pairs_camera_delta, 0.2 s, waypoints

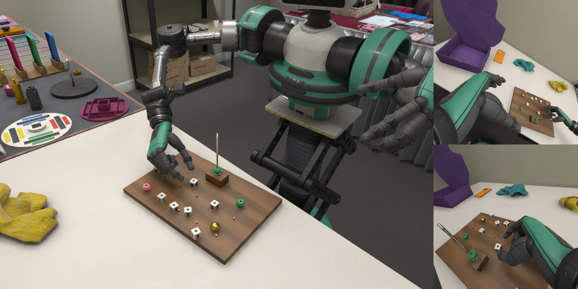R -80 66 790, 63 77 11, -47 48 -74, 18, tips 15 24 124, 16 70 126, 6 43 74, -10 40 66, -21 39 59. L 251 -54 528, -75 30 60, 18 -77 61, 96, tips 15 12 123, 21 -106 124, 4 -106 125, -13 -107 122, -28 -104 102. Camera 557, 0 -82 -57

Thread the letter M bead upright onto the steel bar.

R: position x=+5 y=+4 z=+1 grip=-1 thumb thumb_x=+0 thumb_y=+0 thumb_z=+0 index index_x=+0 index_y=+0 index_z=+0 middle middle_x=+0 middle_y=+0 middle_z=+0 little little_x=+0 little_y=+0 little_z=+0 | L: position x=+0 y=+0 z=+0
